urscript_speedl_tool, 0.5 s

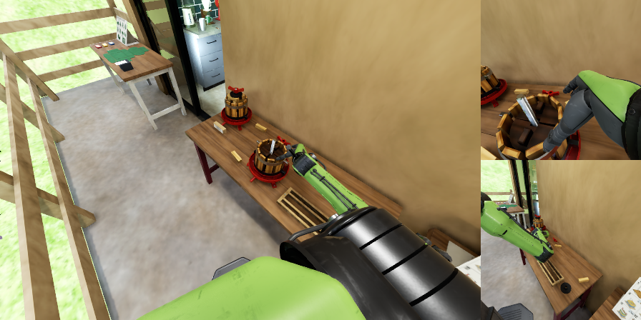R 229 611 515, -40 76 51, 76 -3 65, 71, tips 15 -12 123, 15 105 124, 6 43 74, -10 40 66. Base. Head -23 53. Camera 850, 0 80 61, 100 0 0

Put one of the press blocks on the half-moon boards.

speedl(in_tool([0.006, -0.007, -0.032, -0.06, -0.21, -0.20]), a=5)
rq_move(65)
set_thumb([0.000, 0.000, 0.000])
set_index([0.000, 0.000, 0.000])
set_middle([0.000, 0.000, 0.000])
set_ring([0.000, 0.000, 0.000])
set_base([0.000, 0.000, 0.000])
set_head([0.00, 0.00])
